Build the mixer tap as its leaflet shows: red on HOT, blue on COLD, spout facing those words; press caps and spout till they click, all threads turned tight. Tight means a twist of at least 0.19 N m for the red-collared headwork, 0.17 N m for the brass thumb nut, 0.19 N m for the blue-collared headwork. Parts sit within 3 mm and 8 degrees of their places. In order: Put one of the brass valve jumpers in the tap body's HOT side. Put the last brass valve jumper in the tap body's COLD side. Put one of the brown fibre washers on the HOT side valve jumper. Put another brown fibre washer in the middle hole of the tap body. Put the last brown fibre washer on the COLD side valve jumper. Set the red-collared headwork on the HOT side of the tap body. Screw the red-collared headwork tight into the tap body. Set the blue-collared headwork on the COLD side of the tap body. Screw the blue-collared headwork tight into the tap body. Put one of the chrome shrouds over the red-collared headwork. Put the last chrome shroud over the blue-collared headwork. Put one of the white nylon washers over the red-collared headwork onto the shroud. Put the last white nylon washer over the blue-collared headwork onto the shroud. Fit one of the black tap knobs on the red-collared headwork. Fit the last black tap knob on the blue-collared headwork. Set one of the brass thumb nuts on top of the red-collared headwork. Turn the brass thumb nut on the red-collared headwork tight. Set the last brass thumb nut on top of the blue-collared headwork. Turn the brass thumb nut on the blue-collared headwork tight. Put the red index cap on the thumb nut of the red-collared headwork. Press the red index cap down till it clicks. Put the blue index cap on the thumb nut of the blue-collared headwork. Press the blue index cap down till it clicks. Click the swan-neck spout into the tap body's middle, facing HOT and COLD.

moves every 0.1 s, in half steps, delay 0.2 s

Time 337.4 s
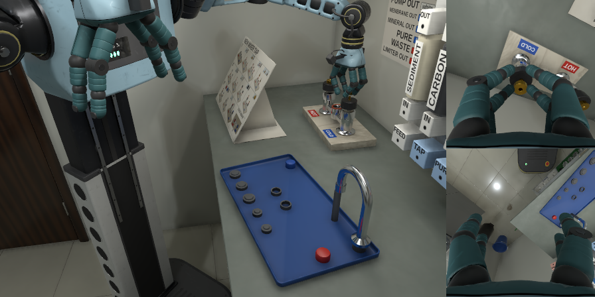C531 R469536353500600500561500580112t519434631i519566631m481566631r481434631e394478338 L588602497499600500449500586014t519515631i519484631m481482632r481518631e522526531

Lm500518493r500482493
hold
Lr500481493
Lm500519493
L496496499m500519492r500481492
Lr500480492
Lm500520492
L496498499
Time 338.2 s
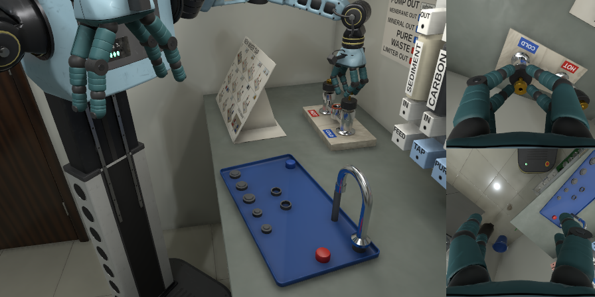C531 R469536353500600500561500580112t519434631i519566631m481566631r481434631e394478338 L588602497499600500448500586014t519515631i519484631m481483632r481517632e522527531

hold
Lr500479492
Lm500521491r500479491
L498500499
L498508499m500522491r500478491
L498518501
L498522501
L498520501m500523490r500478490
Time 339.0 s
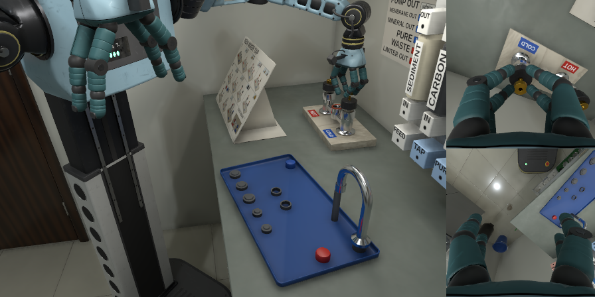C531 R469536353500600500561500580112t519434631i519566631m481566631r481434631e394478338 L588603497499600500448500586014t519515631i519484631m481483631r481517632e522527531

L496516499r500477490
L496510499
hold
L498500499499500498500m500524490
Lr500476490
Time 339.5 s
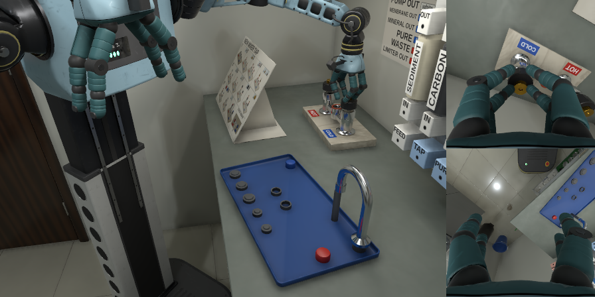C531 R469536353500600500561500580112t519434631i519566631m481566631r481434631e394478338 L588607497499600500448500586014t519515631i519484631m481483631r481517632e523528530

Lm500524489r500476489
L498500499500500500500r500475489
hold
L498500501500510500500m500525489
L496500507500548500500r500475488
L494500513500590500500r500474488
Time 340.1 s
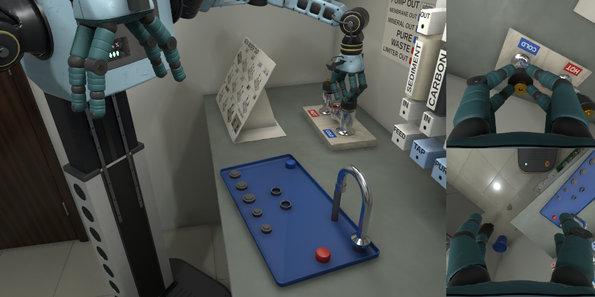C531 R469536353500600500561500580112t519434631i519566631m481566631r481434631e394478338 L588607497500600500448500586014t519515631i519484631m481483631r481517632e523528530

L495500517500624500500m500525488
L499500520500640500500m500526488
L502500521500646500500r500473487
L505500520500648500500
L510500517500648500500
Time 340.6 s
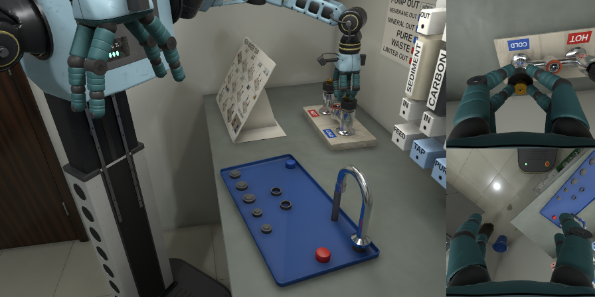C531 R469536353500600500561500580112t519434631i519566631m481566631r481434631e394478338 L587607500500600500511500599014t519515631i519484631m481483631r481517632e522527531

L513500514500648500500
L516500511500648500500r500472487
L519500507500648500500m500527487r500472486
L520500503500648500500
L519500499500648500500
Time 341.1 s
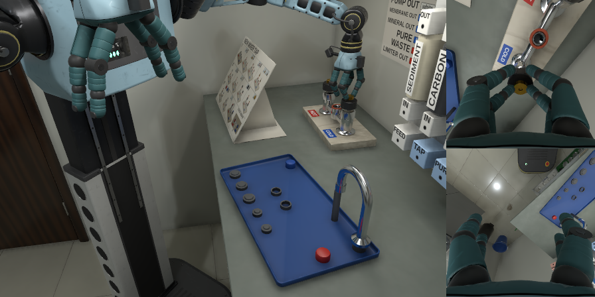C531 R469536353500600500561500580112t519434631i519566631m481566631r481434631e394478338 L590607504499600500589501545014t519515631i519484631m481483631r481517632e522527531

L518500495500646500500m500528487r500471486
L517500490501646498500
L514500485501648498500m500528486
L513500483501648498500r500471485
L510500480500648500500m500529486
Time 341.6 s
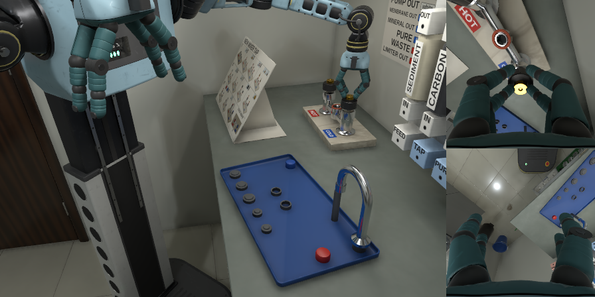C531 R469536353500600500561500580112t519434631i519566631m481566631r481434631e394478338 L594607504499600500587501450014t519515631i519484631m481483632r481517631e525530528

L506500477500648500500r500470485
L501500475500648500500
L496500476500648500500m500529485
L492500477498648499500m500530485
L487500478498648499500
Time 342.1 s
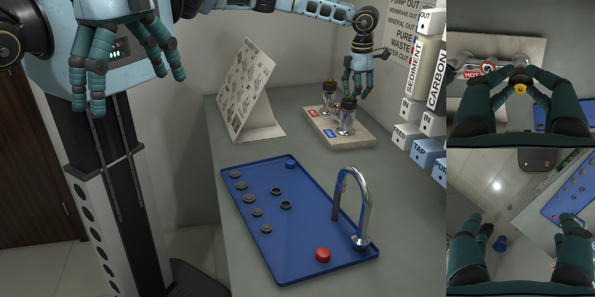C531 R469536353500600500561500580112t519434631i519566631m481566631r481434631e394478338 L597607500500600501505501400014t519515631i519484631m481483632r481517631e527533526

L484500481498646499500r500469485
L480500484500646500500m500530484r500469484
L478500488500646500500m500531484
L475500491500648500500
L474500495500648500500
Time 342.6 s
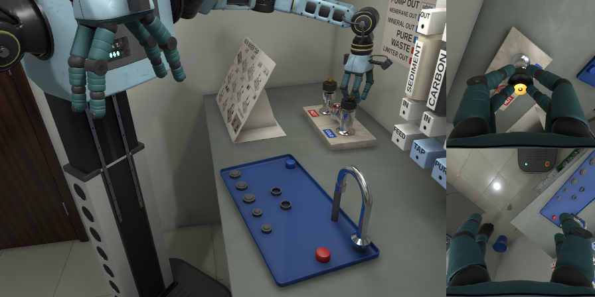C531 R469536353500600500561500580112t519434631i519566631m481566631r481434631e394478338 L595607496500600500419500441014t519515631i519484631m481483632r481517631e526533526

L475500499500636500500
L483500502500598500500m500532483r500468483
hold
L496500501499522502500
hold
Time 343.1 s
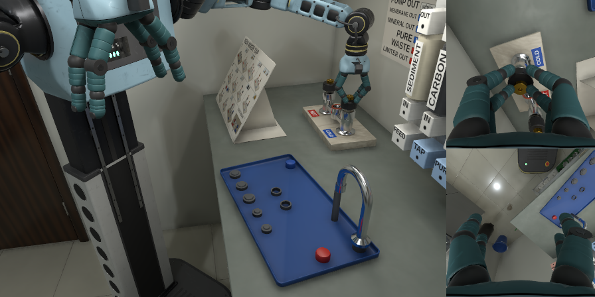C531 R469536353500600500561500580112t519434631i519566631m481566631r481434631e394478338 L591607495501600500403501524014t519515631i519484631m481483632r481517631e525531528

hold
Lm500533482
Lt500507500i500494500m500527485r500473485
Lm500526485r500474485
Lm500525485r500475486
Lm500524486r500476486
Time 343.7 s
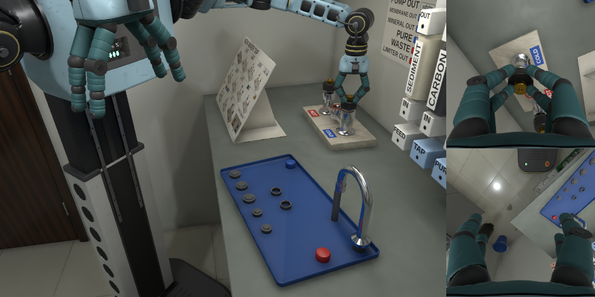C531 R469536353500600500561500580112t519434631i519566631m481566631r481434631e394478338 L591607495500600500405500530017t519517631i519483631m481483631r481517631e525531528

Lm500523487r500476487
Lm500522488r500477488
L496494499r500478489
L496486499m500521490
L496480499m500520490r500479490
L498480499m500519491r500480490
Lm500518492r500481491
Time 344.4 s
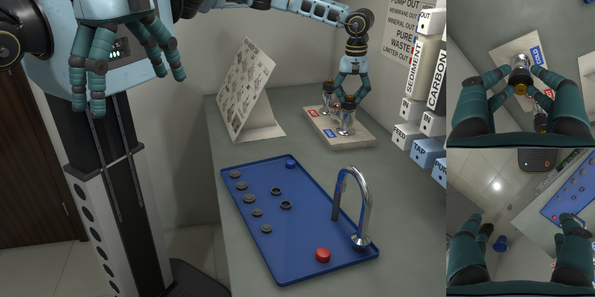C531 R469536353500600500561500580112t519434631i519566631m481566631r481434631e394478338 L591607495500600500404500529027t519522631i519478631m481483629r481517630e525531528

Lm500509496r500490495
Lm500507497r500492496
Lm500506498r500493497
Lm500503499r500495498
L496498501m500489505r500509504
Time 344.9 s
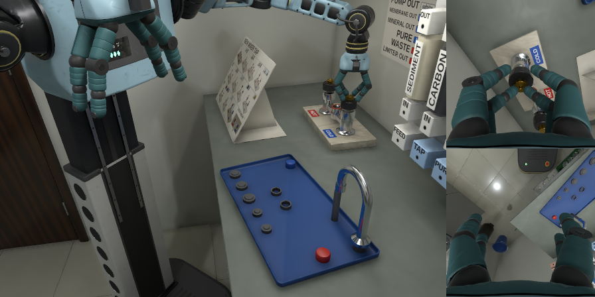C531 R469536353500600500561500580112t519434631i519566631m481566631r481434631e394478338 L591605495500600500404500529027t519522631i519478631m481491626r481511627e524530529

Lt500498500i500502500m500489505r500510505
L500498500500474500500t500495500i500505500m500496504r500505504
L506496500500432500500t500495500i500505500m500500502
L513496499500392500500t500495500i500505500r500499501
L516496500500370500500t500495498i500507497m500506498r500495498
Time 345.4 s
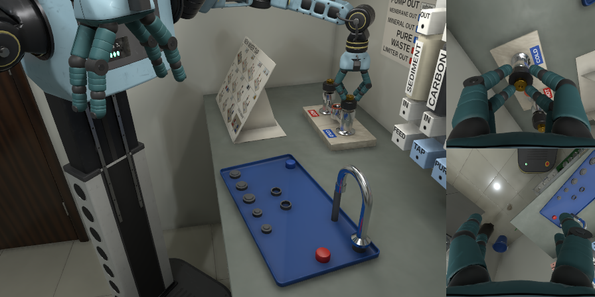C531 R469536353500600500561500580112t519434631i519566631m481566631r481434631e394478338 L591605495500600500403500524022t519519631i519481631m481485631r481515630e524530529

L517498505500362500500t500486494i500522490m500521490r500480491
L518498509501360498500t500494498i500509497m500509497r500492497
L515498513502358499500t500490496i500516493m500515493r500485493
L512498516502358499500t500506503i500491504m500492503r500508503
L509498519500356500500
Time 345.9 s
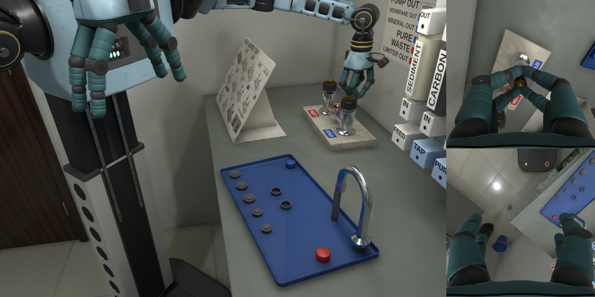C531 R469536353500600500561500580112t519434631i519566631m481566631r481434631e394478338 L595605496500600500419500442000t519509628i519495627m481494628r481507628e526532526

L505498520500356500500i500491504m500492503r500507503
L500496523500356500500
L496496522501358498500
L492498523502358499500
L488498520500358500500
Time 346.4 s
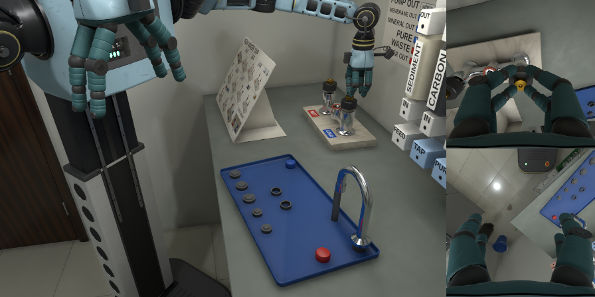C531 R469536353500600500561500580112t519434631i519566631m481566631r481434631e394478338 L597604500499600500502500400011t519514631i519487631m481487631r481513631e526533526

L484498519500358500500
L481498516500356500500
L478498513500356500500
L475498510500356500500
L474498503500358500500
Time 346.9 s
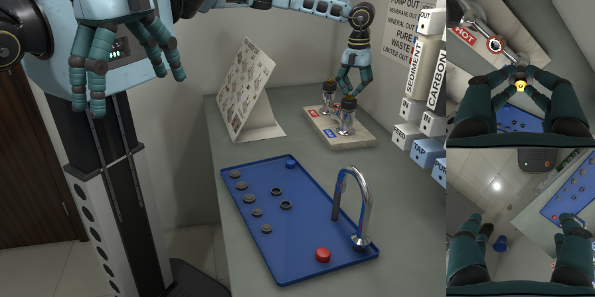C531 R469536353500600500561500580112t519434631i519566631m481566631r481434631e394478338 L595604504500600500583500445011t519514631i519487631m481486631r481514631e525531528

L475498499500358500500
L474498495499358502500
L475498491499356502500
L478498488500356500500
L481498484500356500500
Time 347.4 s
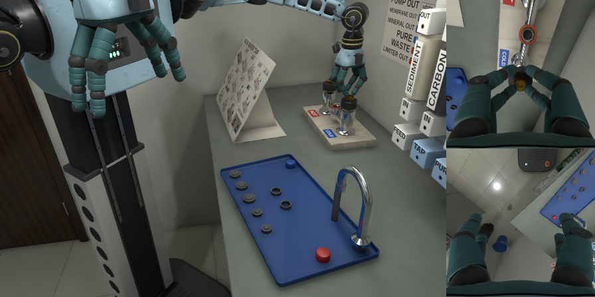C531 R469536353500600500561500580112t519434631i519566631m481566631r481434631e394478338 L590605504500600500593500537011t519514631i519487631m481486631r481514631e522527531

L484498481500358500500
L487498478500358500500
L492498477500358500500
L496498476500356500500
L500498477500356500500
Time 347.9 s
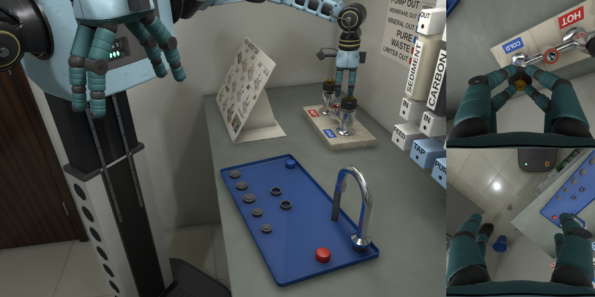C531 R469536353500600500561500580112t519434631i519566631m481566631r481434631e394478338 L587605501500600500523500597011t519514631i519487631m481486631r481514631e521525532

L506498479498358499500
L507496483498384499500
L503498490498426499500
L499498496500464500500
hold
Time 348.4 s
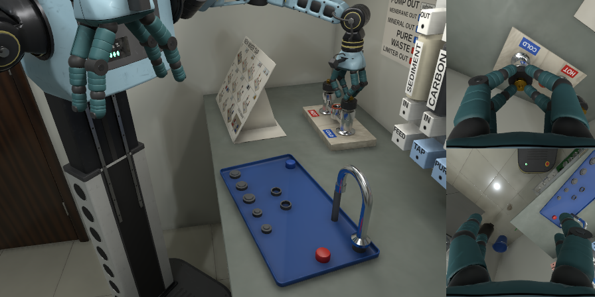C531 R469536353500600500561500580112t519434631i519566631m481566631r481434631e394478338 L588604497500600500437500578011t519514631i519487631m481486631r481514631e523528531

hold
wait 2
L498502499
L498506501500508500500
L495508505500542500500
L490506512500584500500
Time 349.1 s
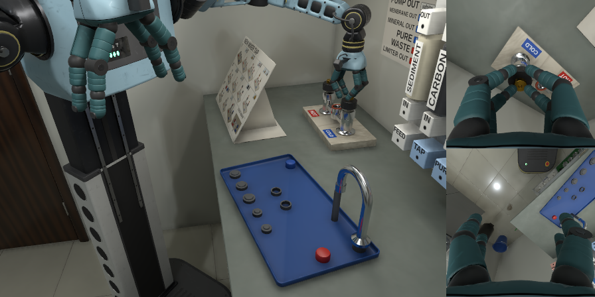C531 R469536353500600500561500580112t519434631i519566631m481566631r481434631e394478338 L589605497500600500430500571011t519514631i519487631m481486631r481514631e523528530

L489506518500618500500
L490506520500636500500
L494506521500642500500
L498506522499644502500
L502506523499644502500m500498501
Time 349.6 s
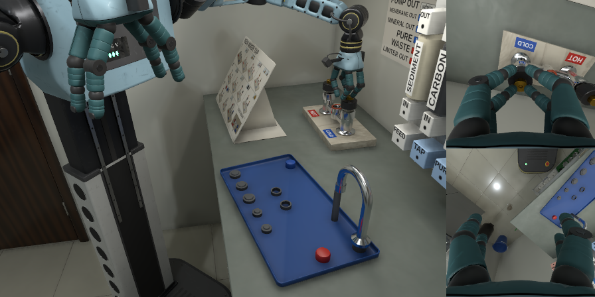C531 R469536353500600500561500580112t519434631i519566631m481566631r481434631e394478338 L588605499501600500474500597011t519514631i519487631m481487631r481514631e522527531

L507506521501644502500
L511506520502646501500r500501501
L514506516502646501500
L517506513500646500500m500498501
L518506509500644500500
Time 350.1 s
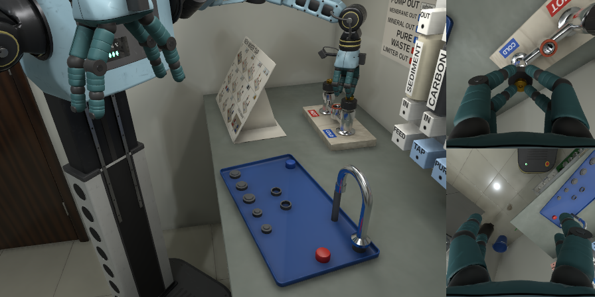C531 R469536353500600500561500580112t519434631i519566631m481566631r481434631e394478338 L589605503500600500564500576011t519514631i519487631m481487631r481514631e522526532

L520506503500644500500m500498501
L521506500502644501500
L520506495502644501500e516518481
L519506491502644499500m500497501
L516506486501646498500m500497502
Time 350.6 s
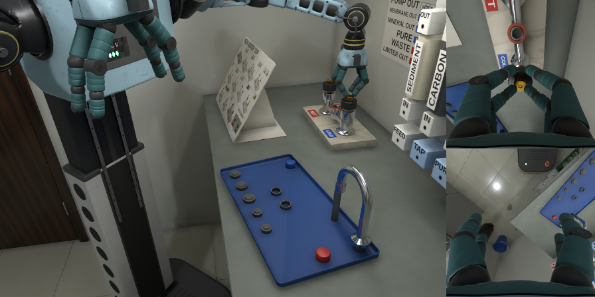C531 R469536353500600500561500580112t519434631i519566631m481566631r481434631e394478338 L593605504500600499600500490011t519514631i519487631m481486631r481514631e523530530

L513506483501646498500
L509506482500646500500r500502501
L508506479500644500500
L504506478500644500500
L498506477501644498500
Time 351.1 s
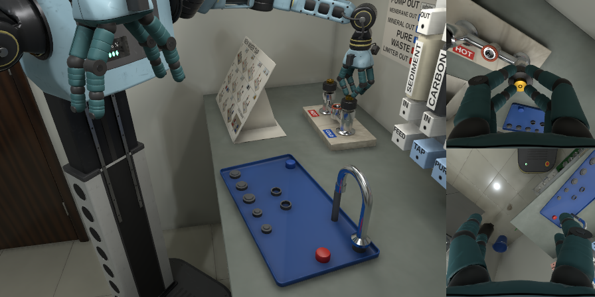C531 R469536353500600500561500580112t519434631i519566631m481566631r481434631e394477338 L596605502500600500548500412011t519514631i519487631m481486631r481514631e526532527

L494506478501644498500
L489506478499644498500
L486506482498646499500
L484506483498646499500
L481506486498646499500
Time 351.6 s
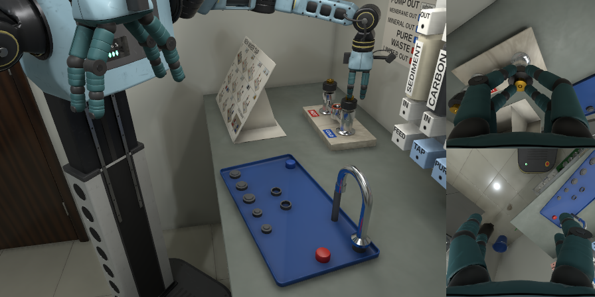C531 R469536353500600500561500580112t519434631i519566631m481566631r481434631e394477338 L596605498500600501456501410011t519514631i519487631m481486631r481514631e527533525

L478506490500644500500
L477506494499644502500
L476504497499638502500m500496501
L482498499498602501500
L487494501498560501500
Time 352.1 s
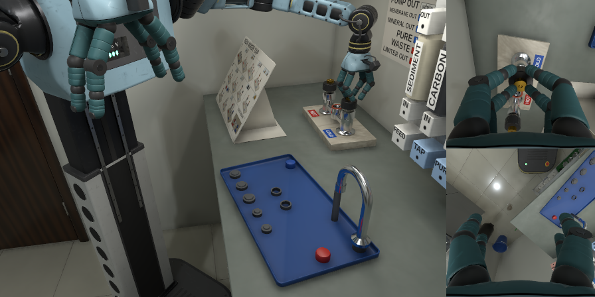C531 R469536353500600500561500580112t519434631i519566631m481566631r481434631e394477338 L593605496501600501401501485011t519514631i519487631m481487631r481515632e525532527

L494492500r500500499
Lm500499500
Lm500502499r500499499
Lr500499500
hold
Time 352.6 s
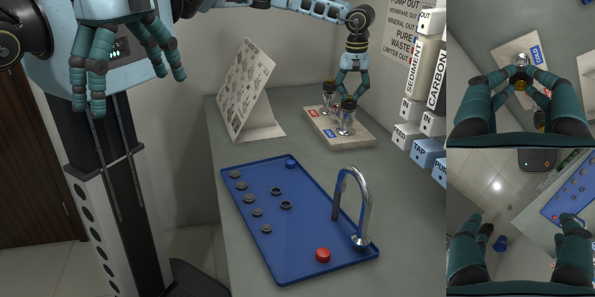C531 R469536353500600500561500580112t519434631i519566631m481566631r481434631e394477338 L591605495500600500405500530011t519514631i519487631m481483632r481515631e524530529

hold
L502498499500458500500m500501500
L511498499500414500500
L516498500500378500500
L520498503501364498500
L519496507501360498500
